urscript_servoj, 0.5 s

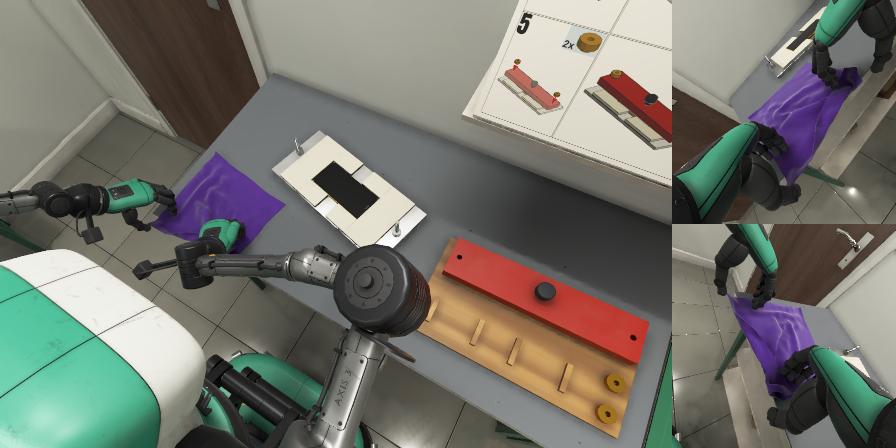R joints 117 -1 -108 112 55 -62 88, 358 191 21, 0 0 -100, 76 64 0, 50, tips 15 14 124, 21 79 125, 4 79 125, -13 80 122, -28 81 109. L joints 45 132 -64 139 114 -12 -20, 346 384 24, 0 0 -100, -95 32 0, 50, tips 15 -14 124, 21 -79 126, 4 -79 125, -12 -80 121, -27 -82 110. Torso joints 151. Base. Camera 250 -245 783, 33 31 -89, 52 -85 -10
servoj([2.0369, -0.0232, -1.8784, 1.9545, 0.9615, -1.0739, 1.5308]) # right
rq_move(122) # right
set_thumb([0.015, 0.014, 0.124]) # right
set_index([0.021, 0.079, 0.125]) # right
set_middle([0.004, 0.079, 0.125]) # right
set_ring([-0.013, 0.080, 0.122]) # right
set_little([-0.028, 0.081, 0.109]) # right
servoj([0.7842, 2.2954, -1.1168, 2.4194, 1.9859, -0.2113, -0.3435]) # left
rq_move(121) # left
set_thumb([0.015, -0.014, 0.124]) # left
set_index([0.021, -0.079, 0.126]) # left
set_middle([0.004, -0.079, 0.125]) # left
set_ring([-0.012, -0.080, 0.121]) # left
set_little([-0.027, -0.082, 0.110]) # left
set_torso([0.151])
set_base([0.000, 0.000, 0.0000])

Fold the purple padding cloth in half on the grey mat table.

servoj([1.9997, -0.0222, -1.8551, 1.9754, 0.9355, -1.1206, 1.5350]) # right
set_thumb([0.015, 0.015, 0.124]) # right
set_index([0.021, 0.080, 0.125]) # right
set_middle([0.004, 0.080, 0.125]) # right
set_ring([-0.012, 0.079, 0.121]) # right
set_little([-0.028, 0.082, 0.109]) # right
servoj([0.8060, 2.3028, -1.1458, 2.4284, 1.9894, -0.2123, -0.3638]) # left
rq_move(122) # left
set_index([0.021, -0.079, 0.125]) # left
set_little([-0.027, -0.082, 0.109]) # left
